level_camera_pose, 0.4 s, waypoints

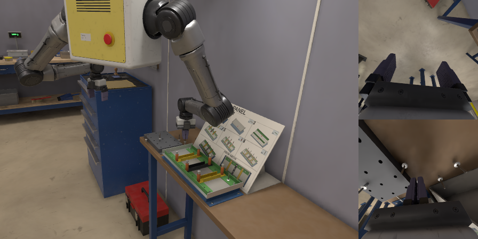R 49 569 1271, 0 100 0, 99 0 16, 3. L -445 415 1427, 0 100 0, 86 0 -52, 94. Base. Camera 625, 1 35 94, 100 -3 0
R512642568500600500599500516003 L389604607500600500586500448094 B500500500

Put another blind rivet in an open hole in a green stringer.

R512624568500600500599500516000
